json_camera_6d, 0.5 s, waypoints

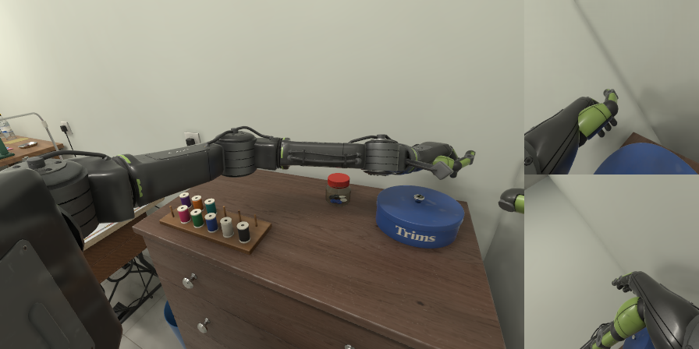R 220 -14 161, -28 -44 85, 83 -56 -1, 96, tips 15 -12 123, 21 106 124, 4 106 125, -13 107 122, -28 104 102. L 431 10 584, 63 61 48, -65 75 -10, 0, tips 54 -91 68, 21 -66 125, 4 -64 125, -13 -59 121, -27 -73 112. Camera 403, -9 -89 -44
{"right": {"position": [0.220, -0.014, 0.161], "rotation": [-0.479, -0.707, -0.520, 0.832, -0.555, -0.011], "gripper": 0.096, "thumb": [0.015, -0.012, 0.123], "index": [0.021, 0.106, 0.124], "middle": [0.004, 0.106, 0.125], "ring": [-0.013, 0.107, 0.122], "little": [-0.028, 0.104, 0.102]}, "left": {"position": [0.431, 0.010, 0.584], "rotation": [0.420, 0.251, -0.872, -0.652, 0.752, -0.098], "gripper": 0.000, "thumb": [0.054, -0.091, 0.068], "index": [0.021, -0.066, 0.125], "middle": [0.004, -0.064, 0.125], "ring": [-0.013, -0.059, 0.121], "little": [-0.027, -0.073, 0.112]}}

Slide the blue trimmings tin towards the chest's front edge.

{"right": {"position": [0.220, -0.014, 0.160], "rotation": [-0.480, -0.706, -0.521, 0.831, -0.556, -0.011], "gripper": 0.096, "thumb": [0.015, -0.012, 0.123], "index": [0.021, 0.106, 0.124], "middle": [0.004, 0.106, 0.125], "ring": [-0.013, 0.107, 0.122], "little": [-0.028, 0.104, 0.102]}, "left": {"position": [0.429, 0.063, 0.608], "rotation": [0.428, 0.253, -0.868, -0.646, 0.757, -0.098], "gripper": 0.000, "thumb": [0.054, -0.091, 0.068], "index": [0.021, -0.067, 0.126], "middle": [0.004, -0.064, 0.125], "ring": [-0.014, -0.059, 0.120], "little": [-0.025, -0.073, 0.112]}}
